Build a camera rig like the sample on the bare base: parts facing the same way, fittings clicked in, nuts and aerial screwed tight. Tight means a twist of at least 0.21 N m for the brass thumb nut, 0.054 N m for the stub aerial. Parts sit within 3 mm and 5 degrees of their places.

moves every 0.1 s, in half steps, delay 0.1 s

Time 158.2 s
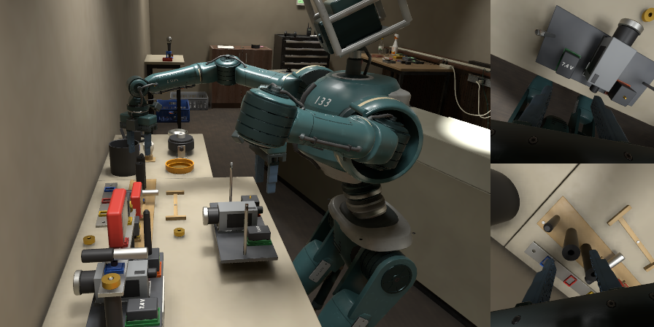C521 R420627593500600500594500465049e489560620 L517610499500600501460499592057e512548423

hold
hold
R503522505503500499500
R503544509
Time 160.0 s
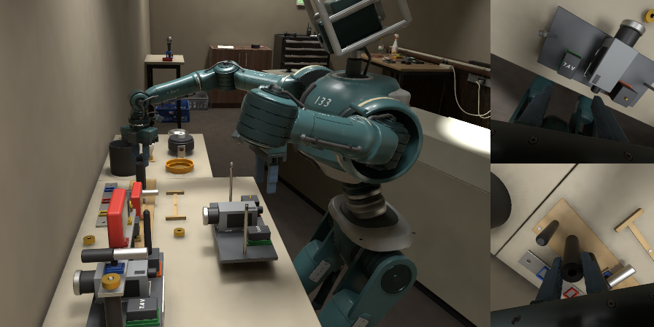C521 R420637594500600500594500465026e489564620 L517610499500600501460499592057e512548424

R500466500500498500500e504478501
R503432499500488500500
R506402494500472500500
R519384487500454500500
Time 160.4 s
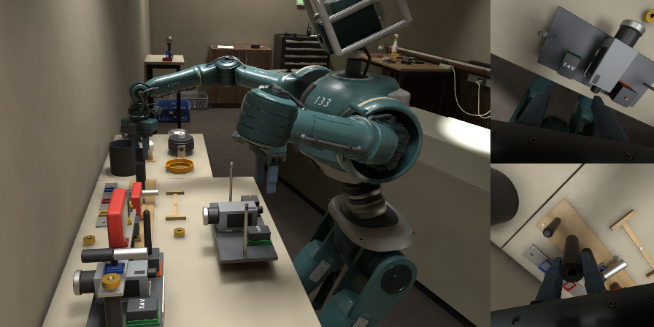C521 R420627594500600500596500471026e489560620 L517610499500600501460500592057e512548424

R537382478500442500500
R555388467500436500500
R569398457500436500500
R581412446500436500500
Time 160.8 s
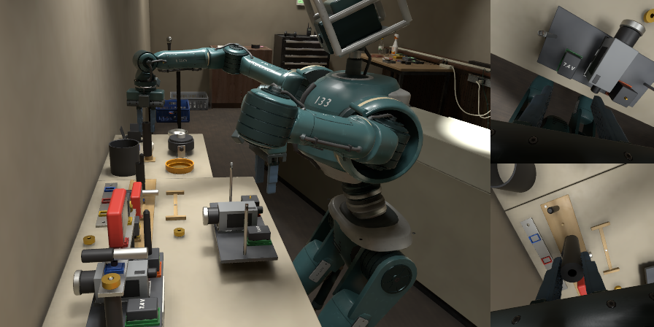C521 R431601587500600500598500518026e496549625 L517610499500600501460500592057e512548424

R591424439500434500500e529468520
R599438436500434500500e526474517
R604448433500434500500e522476511
R607460430501434498500
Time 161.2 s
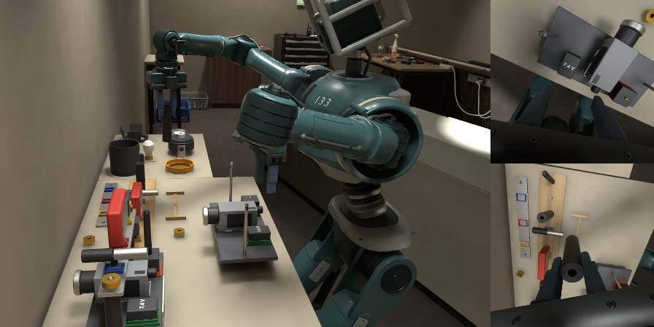C521 R448588576499600500583501556026e501544629 L517610499500600501460499592057e512547424

R608468428501436498500
R610476427499436497500
R612484427499438497500
R612496427499458497500
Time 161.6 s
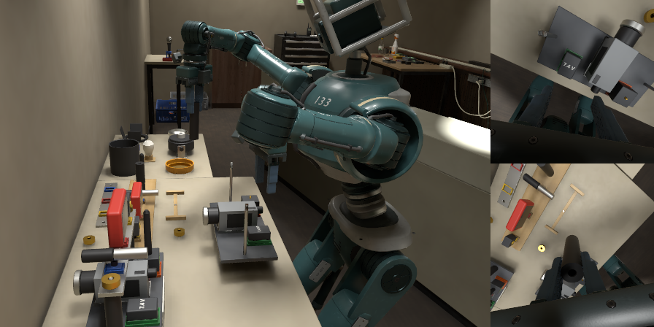C521 R470581562499600500548500588026e503540629 L517610499500600501460500592057e512548424

R610508427499480497500e492468468
R596522437
R575536451
R543538470
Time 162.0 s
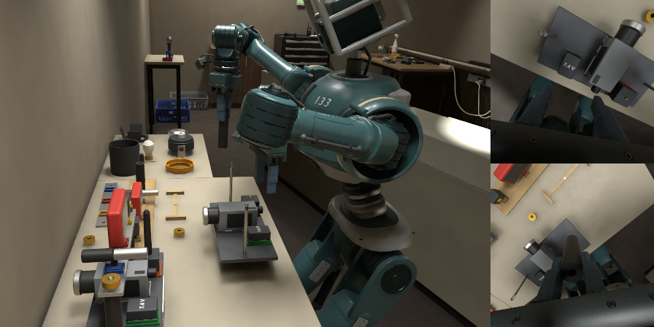C521 R491584548499600500535500594026e501535624 L517610499500600501460499592057e512548424

R517532487
R503520497
hold
hold
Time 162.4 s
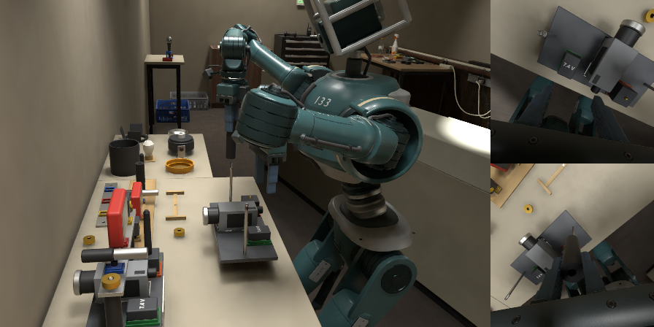C521 R495589546500600499535500594026e499535621 L517610499500600501460499592057e512547424

hold
R503506499502500501500
R506514500503500499500
R504518499503500499500
R502518501
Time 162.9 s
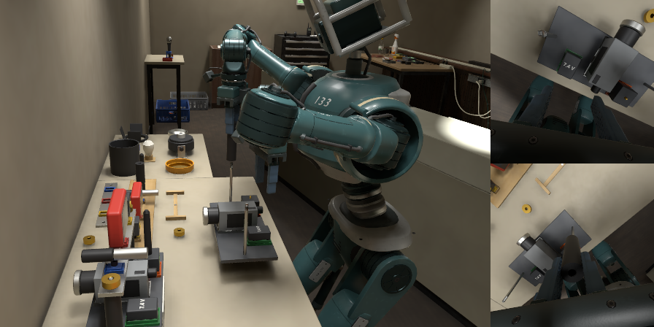C521 R496592546501600501535499594026e498536620 L517610499500600501460499592057e512548424

R500516500
R500514500
R500510500
hold
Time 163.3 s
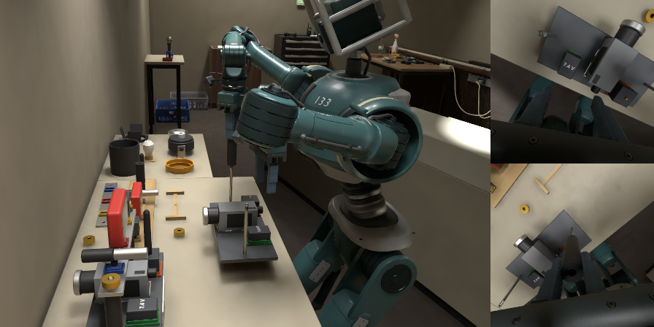C521 R496595546501600501535499594026e498537620 L517610499500600501460499592057e512548424

hold
hold
R500520500
R500542500
R500568500
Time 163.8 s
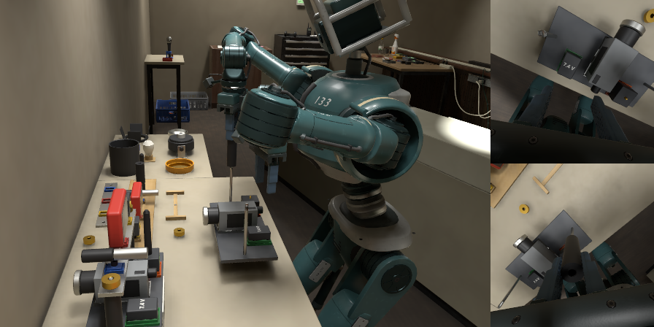C521 R496598546501600501535499594026e496539620 L517610499500600501460499592057e512548424

R500584500
R500594500e479534493
R500590500e480534491
R500574500e482530490
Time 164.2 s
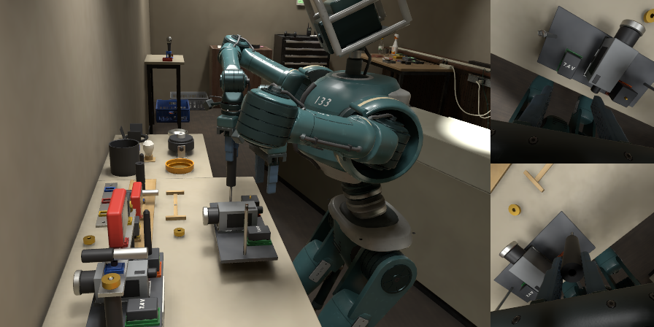C521 R496613546501600501535499594026e493544619 L517610499500600501460499592057e512548424

R500554500e487524496
R500534500e491518495
R500518500e495508496
R500508500
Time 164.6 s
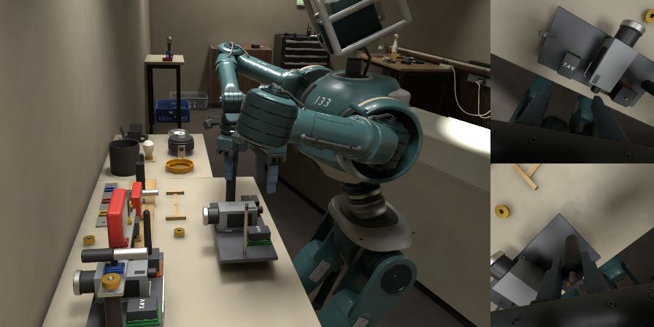C521 R496626546501600501535499594026e490550617 L517610499500600501460499592057e512547424

hold
hold
hold
R500502500500500500514
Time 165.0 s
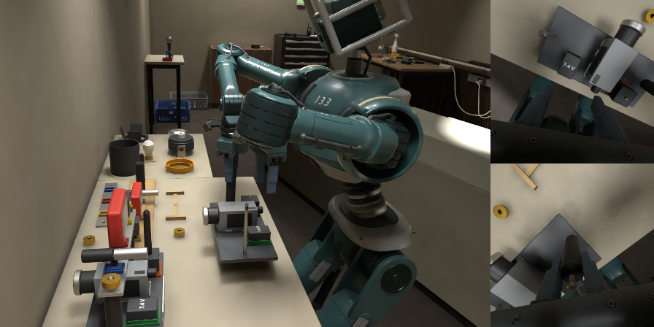C521 R496626546501600501535499594026e490550617 L517610499500600501460499592057e512547424

hold
R500500500
hold
R500490500 L500496487500494500500
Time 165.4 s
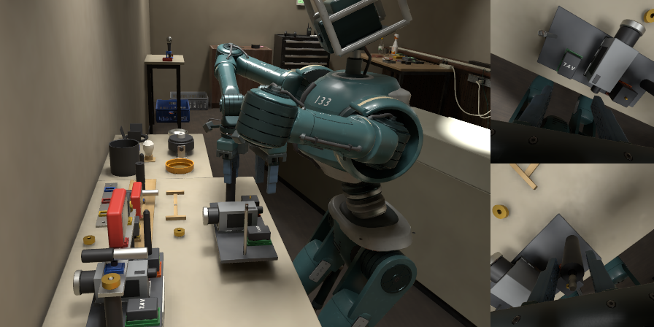C521 R496627546501600501535499594040e490550617 L517610499500600501460500592057e512547424

R500476500 L500492466500484500500
R497456501500496500508 L498484434500468500500
R492438504500488500500 L499474399498450499500
R468436515500468500500e522496530 L501470374498440499500e625508389
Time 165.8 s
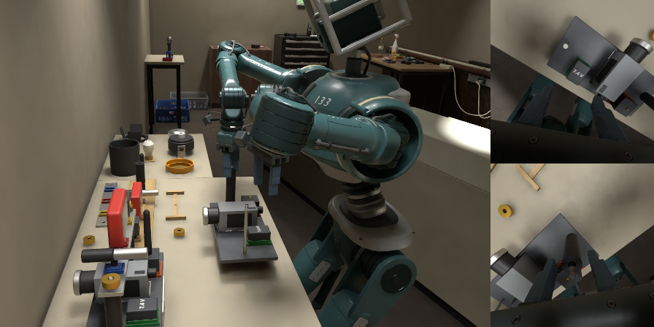C521 R495620546500600501533499594048e491548618 L517608489500600501446499584057e518548416

R428452533500440500500e522522541 L505472369498436499500e641518397
R397472551500420500500 L505476369498436499500e646534415
R385488557499410502500 L507480370498436499500e648542433
R383496556499408502500 L512486367498436499500
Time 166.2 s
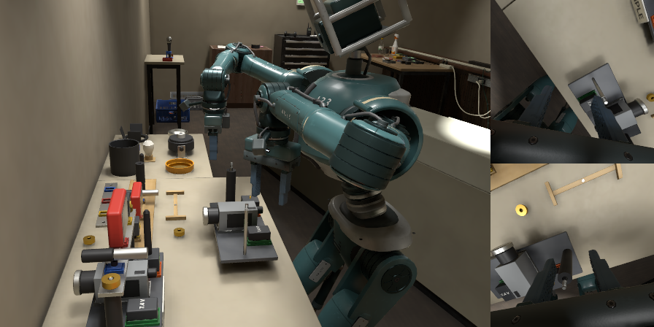C521 R479611554501600501489500599048e496550626 L518602462500600500414500551057e546552395

R383504556499408502500 L518494367497436501500
R382510558499408502500 L523506371497436501500
R380518560501408504500 L535526385498438499500
R378522559501406504500 L542540409498444499500
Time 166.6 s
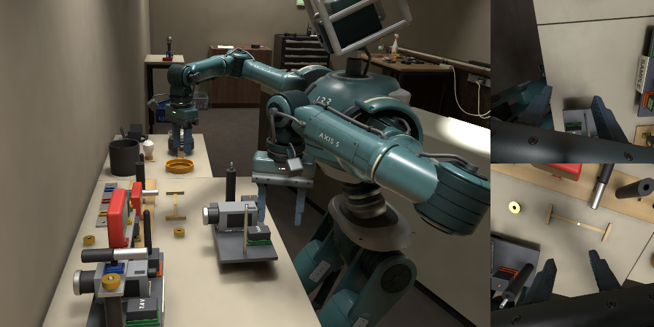C521 R455612566501600500430501571048e497555629 L522602435499600501400499507057e576564388

R381528556501406504500e475514473 L539544445498458499500
R386536553501410503500 L528536478498474499500
R398548549501416503500 L515522494498488499500
R416554538499426502500 L504508499498496499500
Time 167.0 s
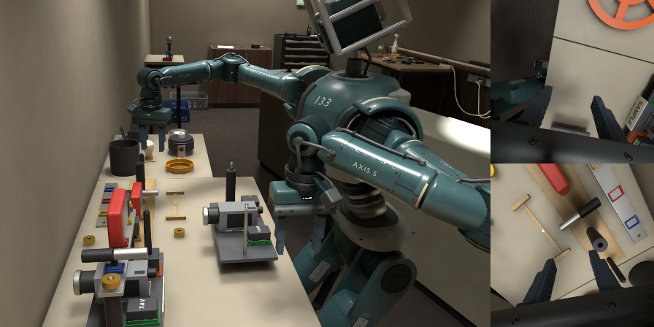C521 R429619578501600500400501507048e490560621 L530610425500600500402500480057e595573391

R451548522501450504500
R480536508501476503500
R496520501
hold
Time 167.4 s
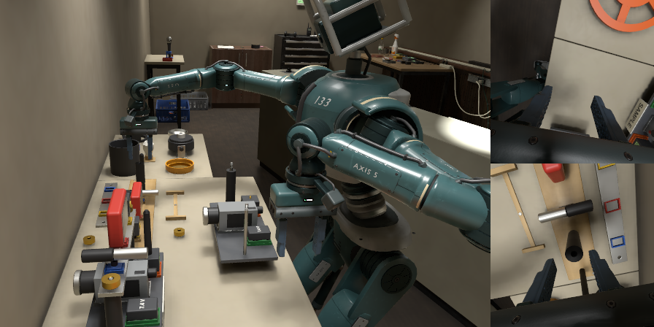C521 R423627581501600500401501484048e488564618 L530611425500600499402500480057e595573391

hold
hold
R497522497499500502500
R496542494
R497550495
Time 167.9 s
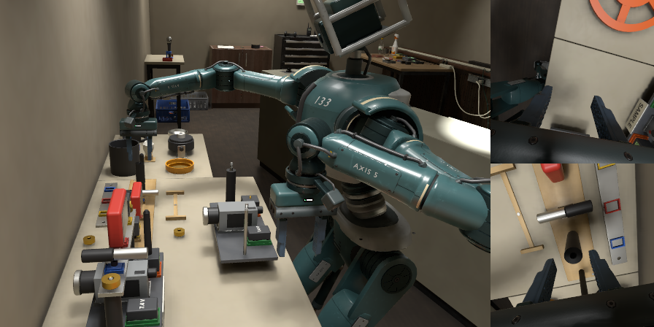C521 R422630581500600500401500484048e487566618 L530611425500600500402500480057e595573391

R499542497
R500526500
hold
hold
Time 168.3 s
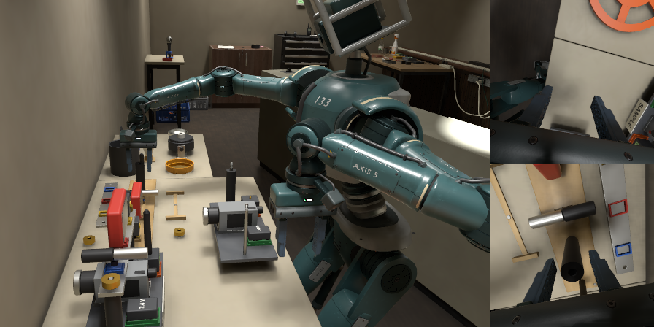C521 R422637580500600500401500484048e487569617 L530611425500600499402500480057e595573391

hold
R500498500500500500468
hold
R500500500
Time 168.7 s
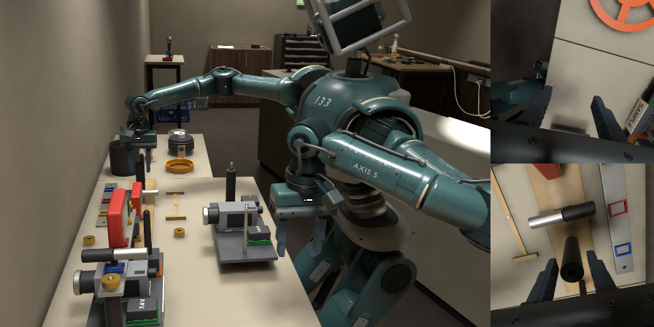C521 R422637580500600500401500484037e487569617 L530611425500600499402500480057e595573391

hold
hold
hold
R500492500
R500478500
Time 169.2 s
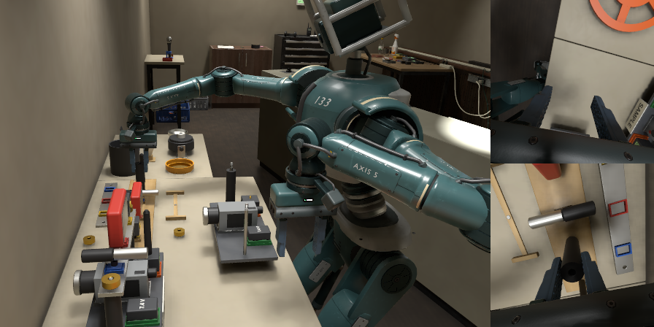C521 R422637581500600500401500484027e487569617 L530611425500600500402500480057e595573391

R504456495
R513434487
R530422466
R554426438e508460507
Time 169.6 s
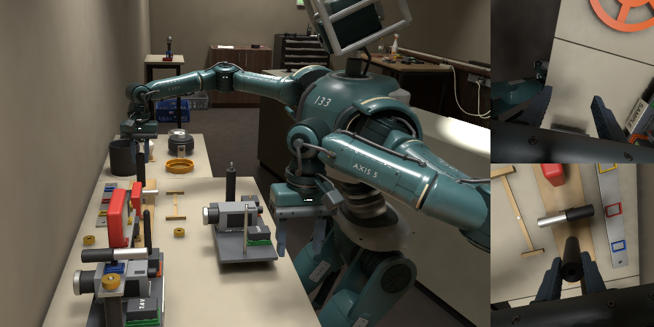C521 R424627579500600500401500484027e488565618 L530611425500600499402500480057e595573391

R572436416e504460499
R578442408
R580446404
R580450402
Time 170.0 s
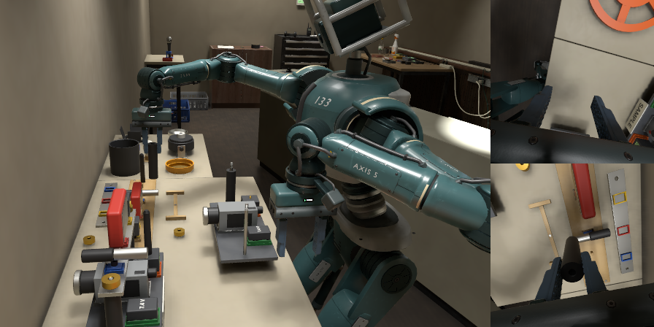C521 R438613561499600500401499484027e489557618 L530611425500600500402500480057e595573391

R582452403501498498500
R582454403
R582456405e486460447
R582460403
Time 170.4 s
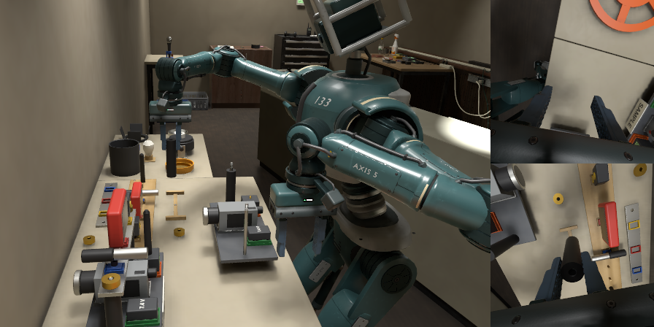C521 R458602539499600500401499483027e486549608 L530610425500600499402500480057e595573391

R582460403
R582462403
R582462403
R583464401
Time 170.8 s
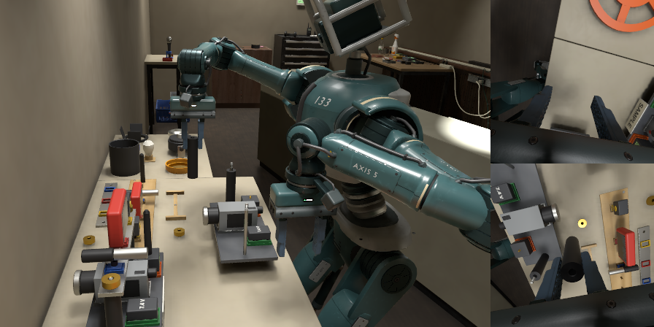C521 R473595521499600500401499483027e483544597 L530611425500600499402500480057e595573391

R585466401
R585468401
R585472401e519466397
R583476399e528468394
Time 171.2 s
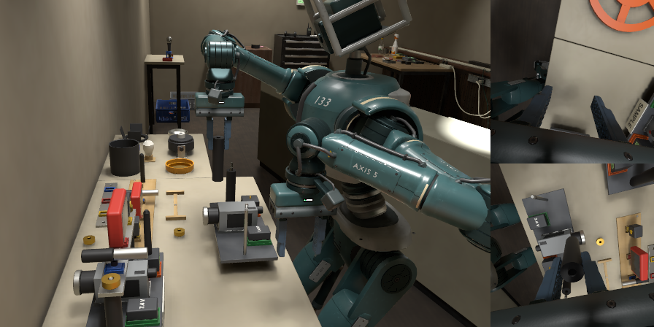C521 R493587497499600500401499483027e485535572 L530611425500600499402500480057e595573391

R579486406
R569500417
R548514442
R524524472
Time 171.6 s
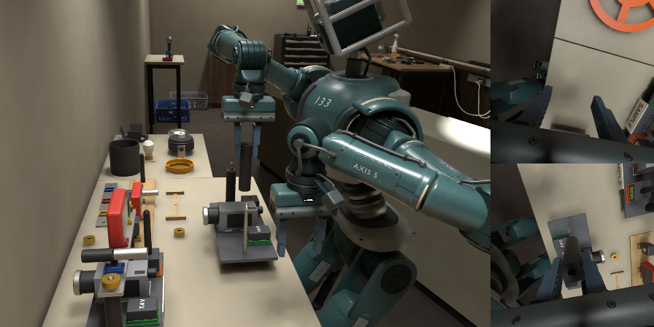C521 R507587480499600500401499483027e491532554 L530611425500600499402500480057e595573391

R504522493
R497512501501500498500
hold
hold
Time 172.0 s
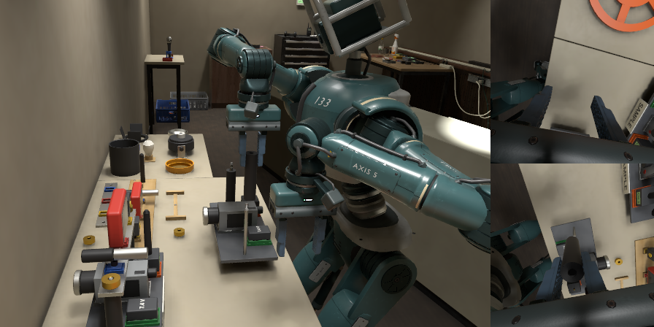C521 R508590479500600500401500484027e490534552 L530610425500600499402500480057e595573391

hold
R494502500
R489504496
R490506497
R496506499
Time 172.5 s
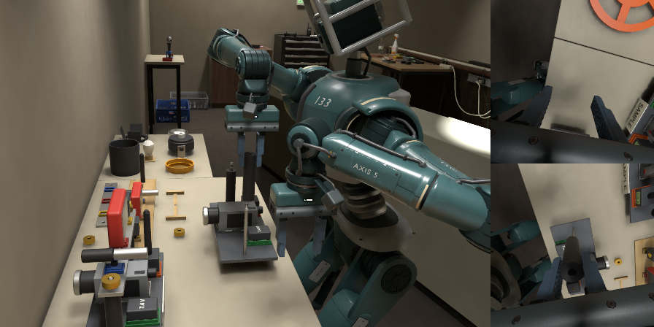C521 R506590479500600500401500483027e490534552 L530610425500600500402500480057e595573391

R500510500
R502514501
R500518500
R500516500
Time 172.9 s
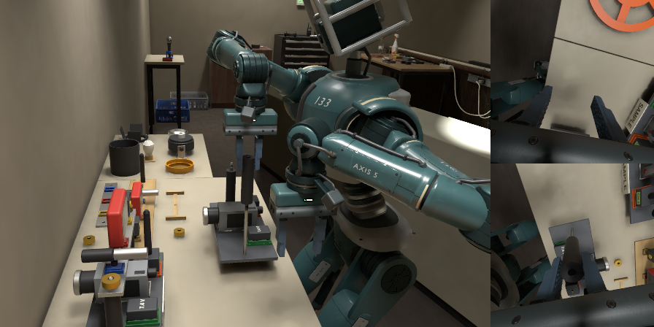C521 R506593479500600500401500483027e489536552 L530611425500600500402500480057e595573391

hold
R500502500
R500500500
hold
R500504500
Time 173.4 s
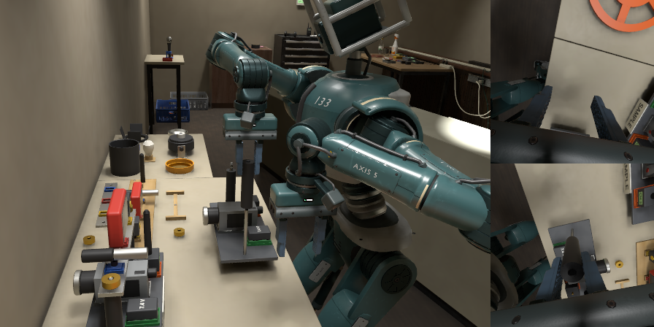C521 R506595479500600500401500483027e489536552 L530611425500600500402500480057e595573391

R500520500
R501542498
R501568498
R500586500
